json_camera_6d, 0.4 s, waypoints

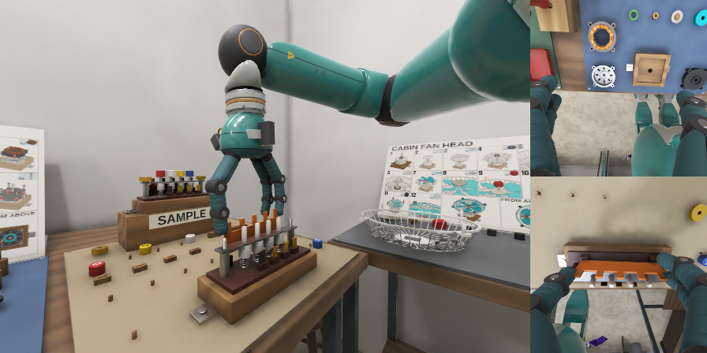R -22 57 304, 4 100 6, 62 -7 78, 94, tips 0 -57 145, 12 50 147, -12 59 146. L -434 -112 -70, 0 100 2, 70 -2 72, 126, tips 0 75 145, 12 -74 147, -12 -74 147. Base. Head -46 1. Camera 158, 0 -100 -2
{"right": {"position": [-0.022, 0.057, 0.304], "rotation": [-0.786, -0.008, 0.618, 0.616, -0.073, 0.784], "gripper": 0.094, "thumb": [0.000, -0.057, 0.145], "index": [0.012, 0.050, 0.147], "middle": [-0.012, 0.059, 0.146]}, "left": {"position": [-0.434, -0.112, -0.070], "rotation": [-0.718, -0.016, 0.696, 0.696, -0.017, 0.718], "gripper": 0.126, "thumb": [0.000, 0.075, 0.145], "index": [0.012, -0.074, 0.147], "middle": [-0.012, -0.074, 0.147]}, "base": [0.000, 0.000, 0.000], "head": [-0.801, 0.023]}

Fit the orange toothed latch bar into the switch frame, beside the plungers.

{"right": {"position": [-0.022, 0.061, 0.305], "rotation": [-0.786, -0.008, 0.618, 0.617, -0.073, 0.784], "gripper": 0.079, "thumb": [0.000, -0.048, 0.146], "index": [0.012, 0.048, 0.147], "middle": [-0.012, 0.047, 0.147]}, "left": {"position": [-0.434, -0.112, -0.070], "rotation": [-0.718, -0.016, 0.696, 0.696, -0.017, 0.718], "gripper": 0.126, "thumb": [0.000, 0.075, 0.145], "index": [0.012, -0.074, 0.147], "middle": [-0.012, -0.074, 0.147]}, "base": [0.000, 0.000, 0.000], "head": [-0.799, 0.025]}
